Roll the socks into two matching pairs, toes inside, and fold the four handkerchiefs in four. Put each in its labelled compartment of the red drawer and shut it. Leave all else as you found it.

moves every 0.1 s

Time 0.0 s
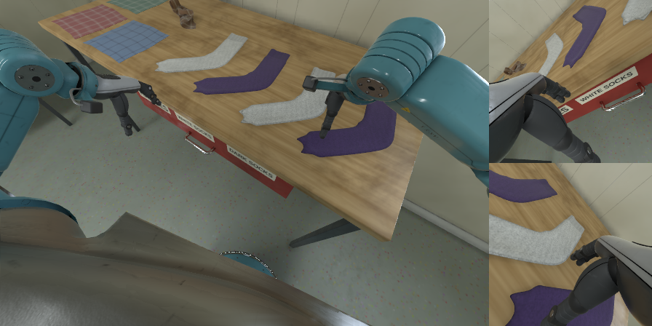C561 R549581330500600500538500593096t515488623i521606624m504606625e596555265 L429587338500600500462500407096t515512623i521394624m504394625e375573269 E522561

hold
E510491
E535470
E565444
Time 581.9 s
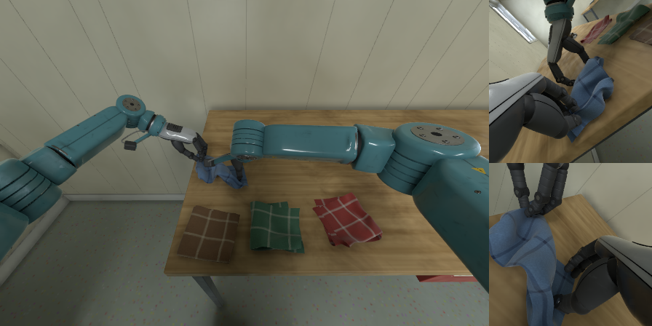C545 R492603347500600501489499599039t515519624i521573625m505573625e566548301 L458599358526596501404526497000t517455622i524442625m505442625e403559293 E500545

R501502498t503529492i499483495m500491497
R501502498t503531489i499480494m500489496
R500501498t501519494i500487497m500491498
R500500498t500504500i500495500m500495500
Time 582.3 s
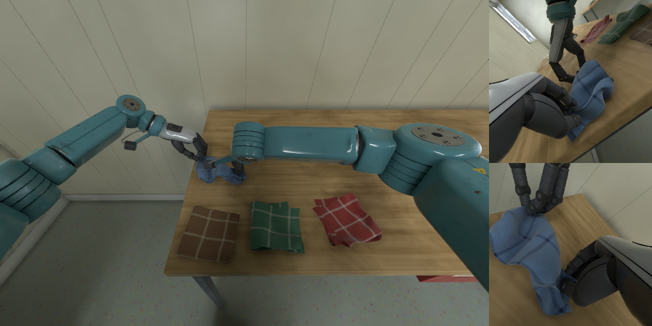C545 R493603346500600501489499599002t517544619i520559622m505562622e566548301 L458599358526596500404526497000t517455622i524442625m505442625e403559293 E500545

R500500497t499499501i500497500m500498501
Rt499498501i500497500m500499501
R500501498t499495502i500500501m500500501
R500501498t498491504i500504502m500502502
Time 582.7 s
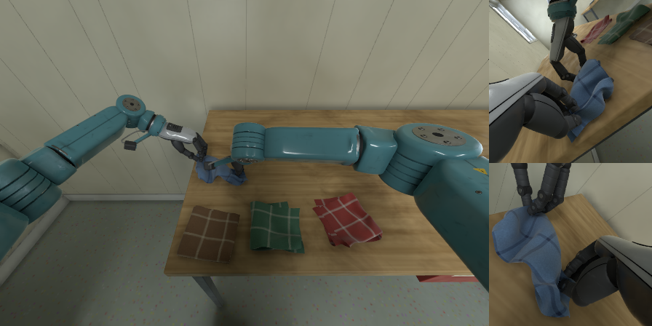C545 R493603346500600501489499599003t517541620i521558623m505561624e566548301 L458599358526596501404526497000t517455622i524442625m505442625e403559293 E500545

R501501498t498488504i501506502m500503502
R501501498t499491503i501504502m500501502
R500502498t499493502i501503501
R500502498t500498501i500499500m500498500
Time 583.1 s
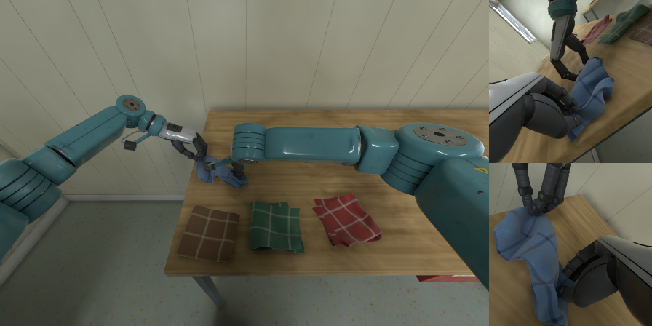C545 R493602345500600501489499599016t515532624i521562625m505563626e567548301 L458599358526596501404526497000t517455622i524442625m505442625e403559293 E500545

R500503497t500505499i500497499
R501503497t501512497i499493498m500496498
R501502497t502519493i499488496m500494497
R501502498t503525489i499485494m500492496
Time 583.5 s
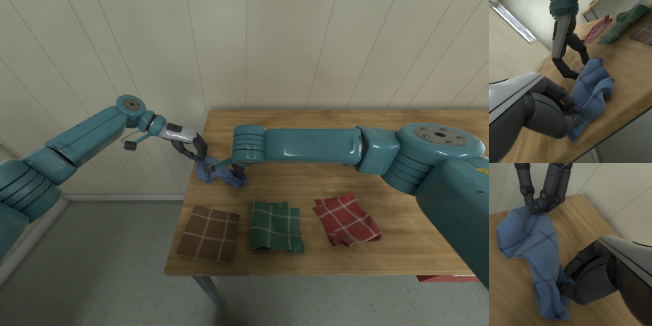C545 R493603344500600501489499599003t516540622i521557624m504560624e567548301 L458599358526596500404526497000t517455622i524442625m505442625e403559293 E500545

R500501498t503527486i499482492m500490496
R500501498t503527486m500490496
R500501498i500481492m501490496
R501501498t504528485i501480491m501489495
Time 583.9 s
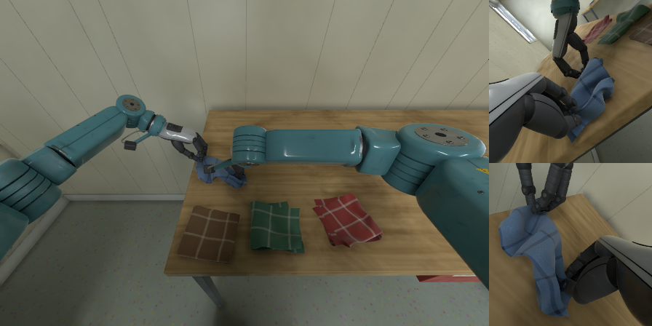C545 R493603343500600501489499599001t515542622i518557624m504559624e567548301 L458599358526596501404526497000t517455622i524442625m505442625e403559293 E500545

R501502498
R501502498t505529485i503479491m500490496
Rt504529484i500478490
hold
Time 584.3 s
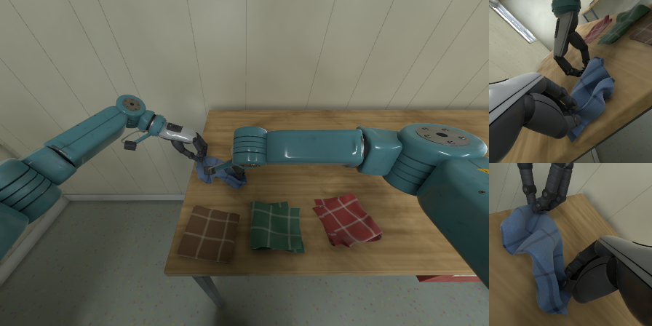C545 R493603342500600501489499599000t517543622i520557624m504556624e568548301 L458599358526596501404526497000t517455622i524442625m505442625e403559293 E500545

R500502500t503530483i499477489m501490495
hold
hold
Lt502474486i496521491m500511495
Lt500487494i496513495m500507497
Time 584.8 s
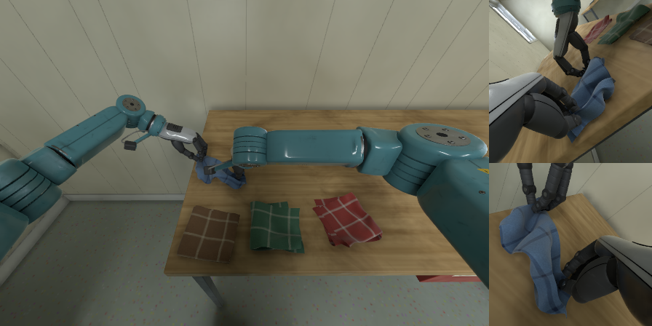C545 R493603342500600501489499599000t518542622i523557624m504556624e568548301 L458599358526597501404526497000t517455622i522442625m504443625e403559293 E500545

L500499501t499505501i499502500m500499500
Lt500511502i502498500m500497500
Lt499512502m500497500
hold
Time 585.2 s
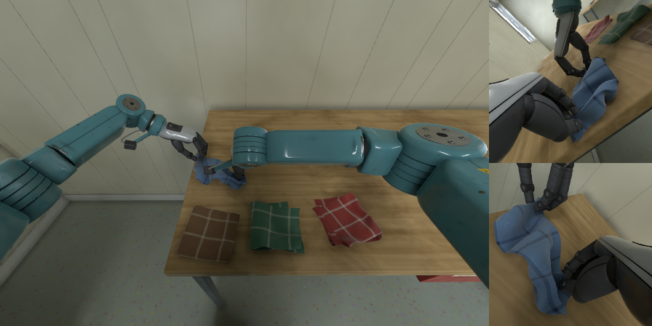C545 R493603342500600501489499599000t518542622i523557624m504556624e568548301 L458599358526596501404526497009t515464624i521441625m504440625e403558293 E500545

L500500500t500506501i500496501m500496501
hold
hold
Li500499500m500499500
Lt500503500i500497500m500497500
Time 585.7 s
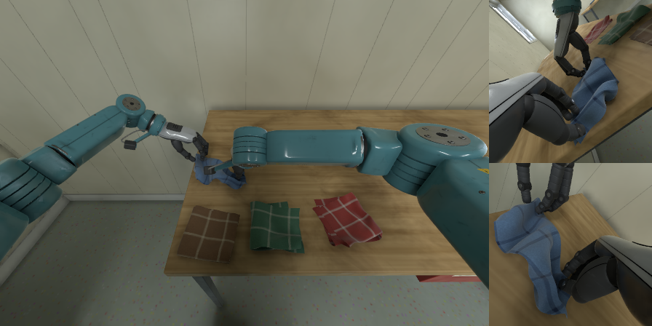C545 R493603342500600501489499599000t518542622i523557624m504556624e568548301 L458599358526596501404526497018t515470625i521437626m504437626e403558293 E500545

L500499500
hold
hold
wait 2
Lt500503500i500496500m500497500
